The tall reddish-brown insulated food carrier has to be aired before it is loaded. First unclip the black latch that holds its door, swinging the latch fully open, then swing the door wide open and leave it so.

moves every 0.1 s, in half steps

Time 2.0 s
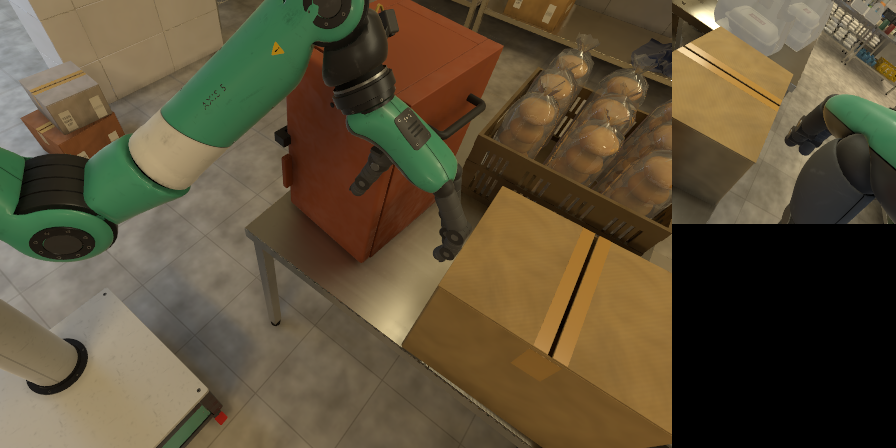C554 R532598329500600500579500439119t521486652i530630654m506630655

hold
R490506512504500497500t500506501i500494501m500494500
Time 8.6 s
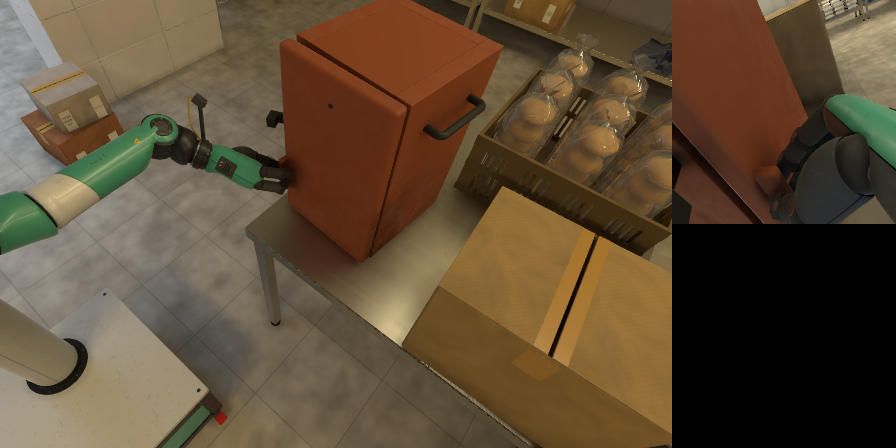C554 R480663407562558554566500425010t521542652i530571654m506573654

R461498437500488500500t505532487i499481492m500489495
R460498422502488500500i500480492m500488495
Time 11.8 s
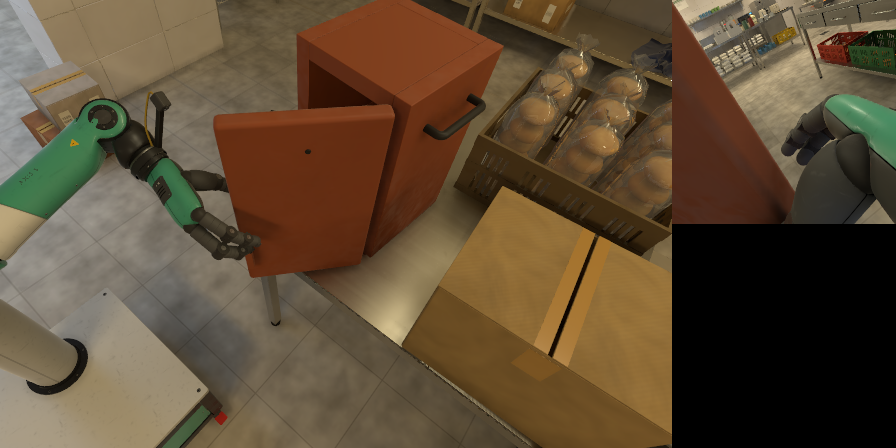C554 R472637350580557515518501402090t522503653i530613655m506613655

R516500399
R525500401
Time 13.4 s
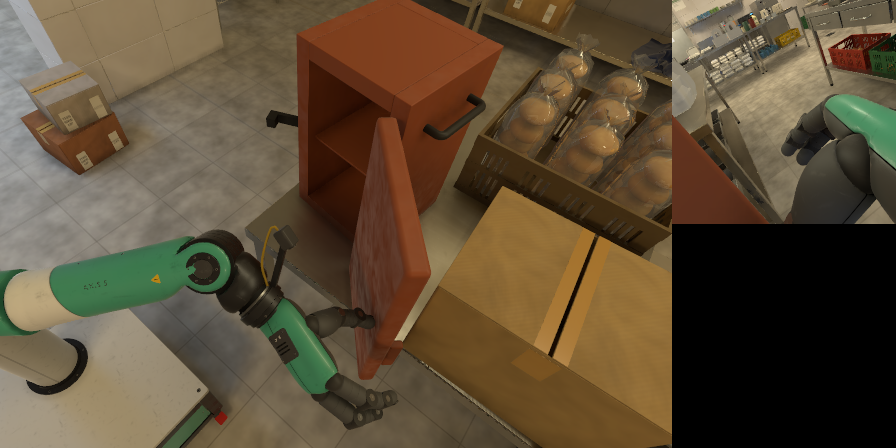C554 R528638292581557515518501402090t522503653i530613655m506613655

R549498500
R527498503
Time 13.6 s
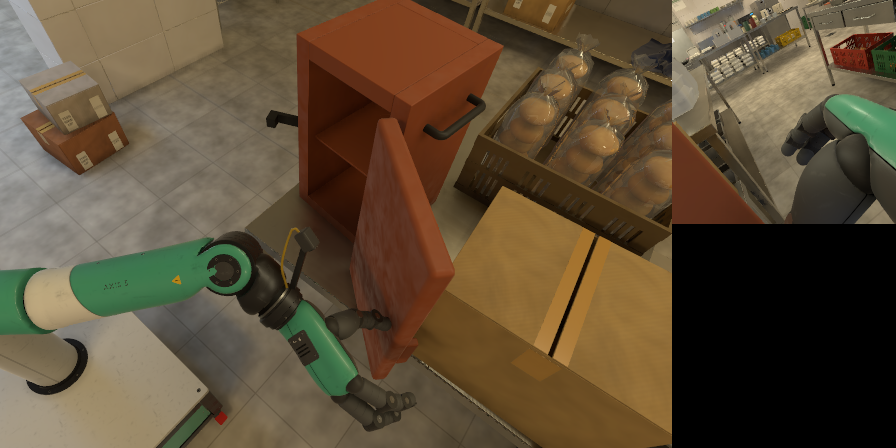C554 R534637292581557515518500402090t522503653i530613655m506613655

hold
hold
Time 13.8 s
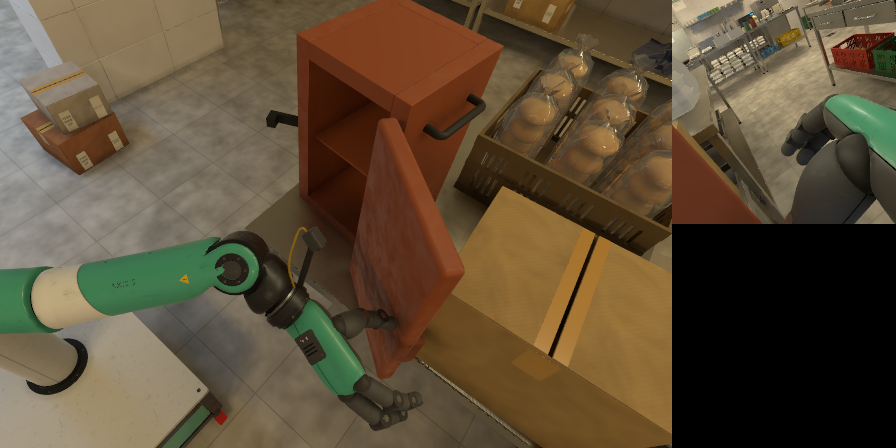C554 R535637292581557515518500402090t522503653i530613655m506613655

R478492492t500498500i500503500m500502500
R454484485t500492500i500508500m500508500
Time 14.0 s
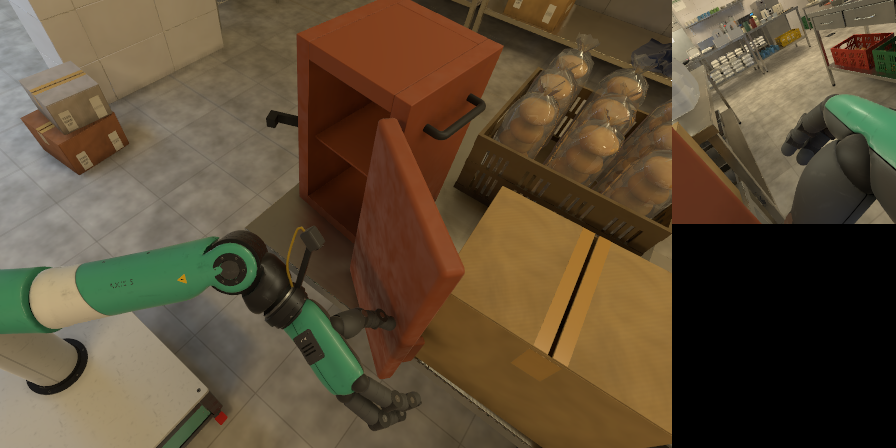C554 R533637291581557515518500402091t522502653i530614655m506614655

R436478478t500490500i500509500m500509500
R425474474t500493500
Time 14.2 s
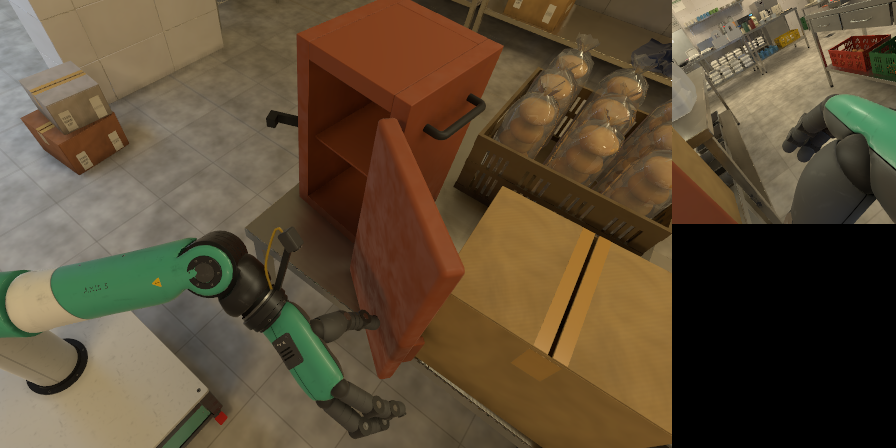C554 R526634289581557515518500402105t521495653i530621655m505620655

R419472474
R423472475
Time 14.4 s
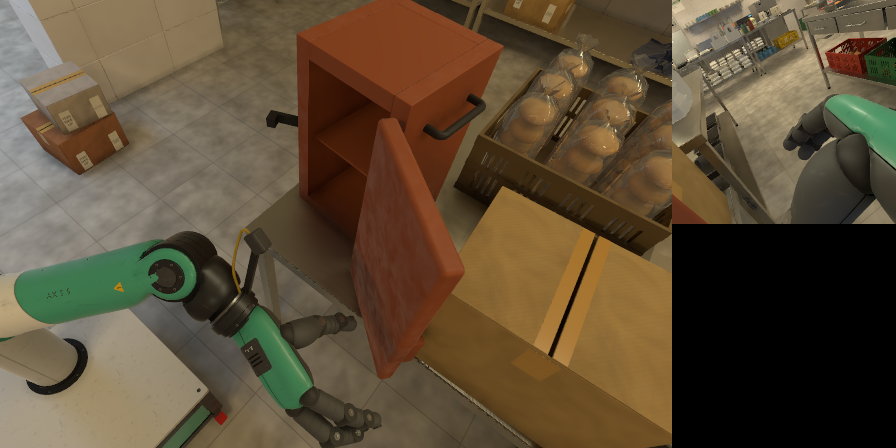C554 R517631286581557515518501402110t521493653i530623655m505623655

R436478478
R454484485
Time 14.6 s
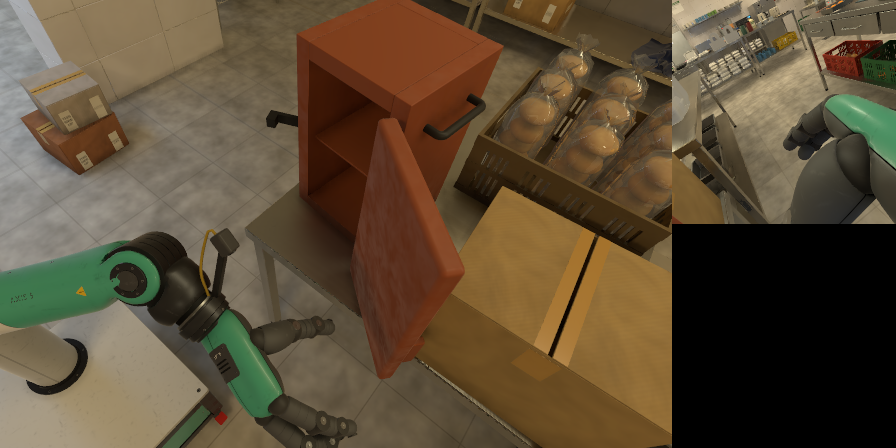C554 R509628284581557515518501402110t521493653i530623655m505623655

R476492493
hold
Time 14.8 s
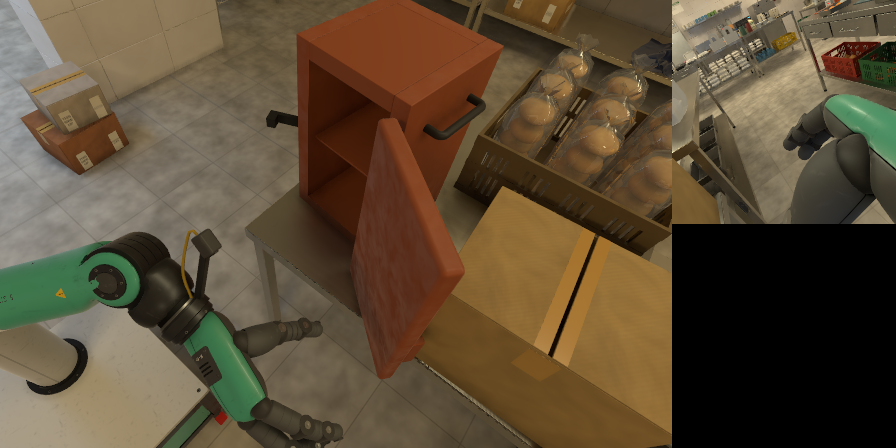C554 R506627283581557515518500402110t521493653i530623655m505623655

hold
hold
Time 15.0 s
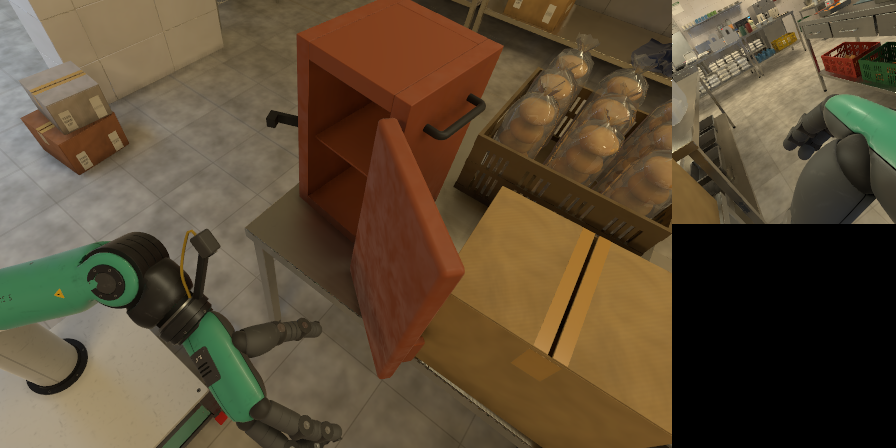C554 R506627283581557515518500402110t521493653i530623655m505623655

hold
hold
